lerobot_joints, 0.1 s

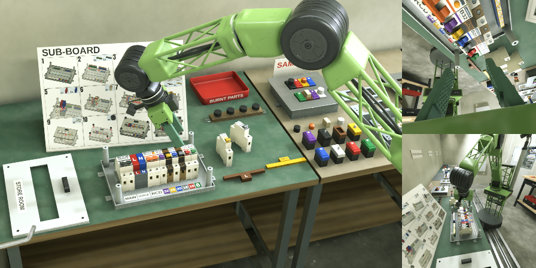R joints -11 44 77 -11 84 -21, 882 118 141, -38 -27 -88, 59 -81 -1, 56. Torso joints 566. Base. Camera 176 1213 1165, 40 -68 -61, -84 -54 5
{"j1.pos": -11.3, "j2.pos": 44.5, "j3.pos": 77.1, "j4.pos": -10.9, "j5.pos": 84.4, "j6.pos": -21.3, "grip.pos": 54, "t1.pos": 566.2, "forward.pos": 0.0, "left.pos": 0.0, "turn_left.pos": 0.0}

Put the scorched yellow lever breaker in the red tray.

{"j1.pos": -13.7, "j2.pos": 47.9, "j3.pos": 73.6, "j4.pos": -18.1, "j5.pos": 86.7, "j6.pos": -28.7, "grip.pos": 54, "t1.pos": 566.4, "forward.pos": 0.1, "left.pos": 0.0, "turn_left.pos": 0.0}
